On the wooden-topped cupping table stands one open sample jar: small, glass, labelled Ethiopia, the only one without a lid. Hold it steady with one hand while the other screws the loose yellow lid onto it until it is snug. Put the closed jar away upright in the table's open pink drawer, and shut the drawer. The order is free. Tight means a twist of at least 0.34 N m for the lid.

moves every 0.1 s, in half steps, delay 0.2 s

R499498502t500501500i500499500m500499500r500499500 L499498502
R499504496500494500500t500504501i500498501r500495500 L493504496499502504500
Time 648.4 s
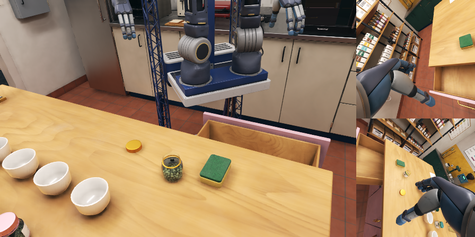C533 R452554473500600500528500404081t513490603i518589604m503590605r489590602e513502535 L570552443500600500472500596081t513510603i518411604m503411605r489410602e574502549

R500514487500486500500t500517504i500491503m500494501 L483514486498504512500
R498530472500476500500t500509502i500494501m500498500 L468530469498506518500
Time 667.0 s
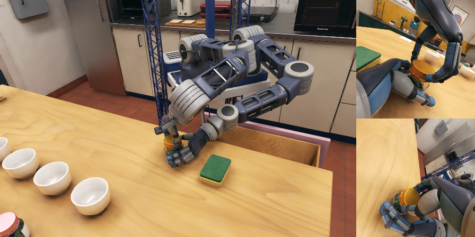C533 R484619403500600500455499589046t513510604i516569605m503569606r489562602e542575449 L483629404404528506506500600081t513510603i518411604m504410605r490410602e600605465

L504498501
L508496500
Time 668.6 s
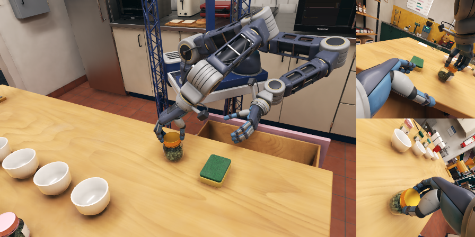C533 R484617403500600501401500484046t511510604i517568605m503569606r489563602e559547471 L536623423407535491490499600081t513510603i518411604m504410605r490410602e647592497

R501482503497430501500 L590506562499490496500
R507468504497456501500 L590506562500490494500
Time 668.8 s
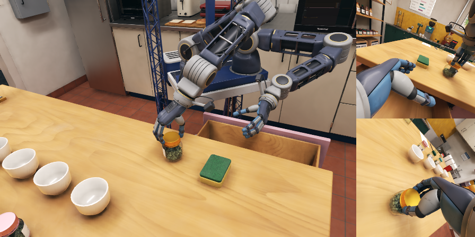C533 R483617403500600501413501450046t511510604i517568605m503569606r489563602e549533476 L546624429408536488487498599081t513510603i518411604m504410605r490410602e654591507

R526466517500466500500 L590506562502492494500
R550468528501466498500t503538488m501486497 L588506561502492494500
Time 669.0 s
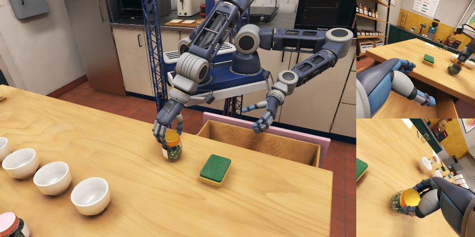C533 R484615403499600500427500432046t511510604i517568605m503569606r489563602e541525480 L556625436409538484483499598081t513510603i518411604m504410605r490410602e659590519

R564476537501464498500 L588506561501490496500
R567486540500462500500 L590506560501490496500
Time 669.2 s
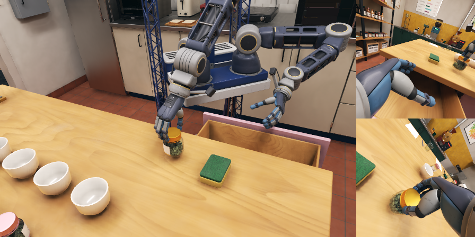C533 R488612406499600500436500423046t511510604i517568605m503569606r489563602e538519486 L566626442410540482480499598081t513510603i518411604m504410605r490410602e663587531

R567492540500462500500 L590508560502490494500
R570496539501462498500 L588512561500492494500
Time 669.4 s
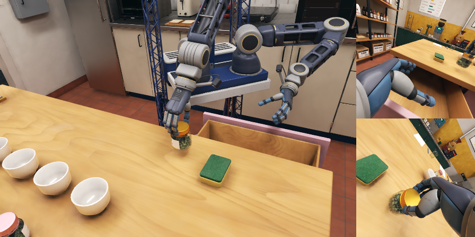C533 R495610410500600501447500415046t511510604i517568605m503569606r489563602e535514493 L575627449412541478476499597081t513510603i518411604m504410605r490410602e664585544

R570498539501462498500 L583528555500492494500
R567498540500462500500 L577546549501490496500
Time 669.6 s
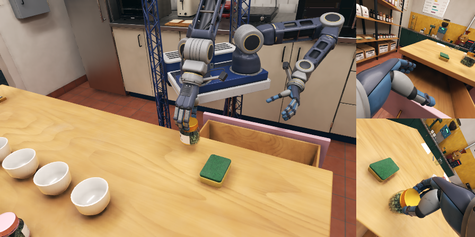C533 R502610414499600500460500408046t511510604i517568605m503569606r489563602e531511499 L585628455413543475472499596081t513510603i518411604m504410605r490410602e664583557

R567496540500462500500t504538488 L560568536501490496500
R569496541501462498500 L540588521502490494500
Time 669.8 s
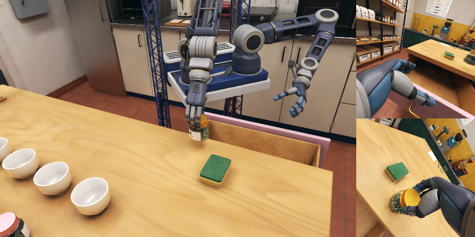C533 R510610418499600500473500404046t511510604i517568605m503569606r489563602e527508503 L594632461415545472469499595081t513510603i518411604m504410605r490410602e663585567

R570498539501464498500 L517600505502490494500
R568498538500464500500 L501602496500490494500
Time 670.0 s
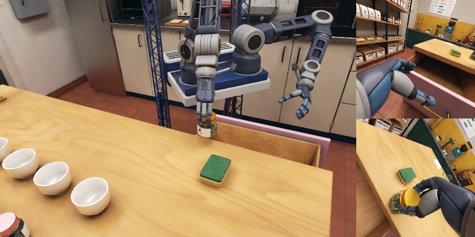C533 R517610422499600500487500401046t512510604i517568605m503569606r489563602e523506507 L600640464417546469465499594081t513510603i518411604m504410605r490410602e663591571

R564502537500464500500 L495576494
R558506535501466498500 L495546496501496496500
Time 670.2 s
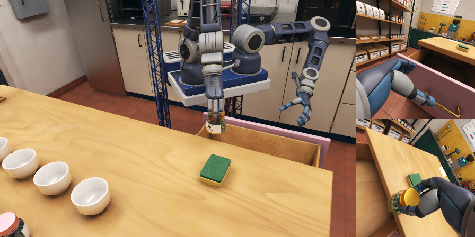C533 R525610426499600500501500400046t512510604i517568605m503569606r489563602e520505509 L601651464419548466462500592081t513510603i518411604m504410605r490410602e662602571

R549514530501470498500 L496524499501496496500
R542522526500472500500
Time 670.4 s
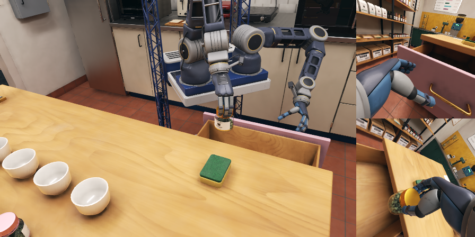C533 R532611430499600500514500401046t513510604i517568605m503569606r489563602e516505510 L601659463420549465460501592081t513510603i518411604m504410605r490410602e662607570

R539528523500474500500 L500500500
R534540519500472500500
